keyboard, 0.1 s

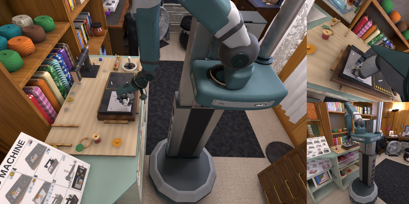R -119 623 537, -2 100 0, -97 -2 23, 6, tips 16 33 124, 15 63 125, 7 45 63. Base. Camera 1606, 2 75 66, 100 -2 0

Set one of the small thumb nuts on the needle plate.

> d1 f1 s2 x6
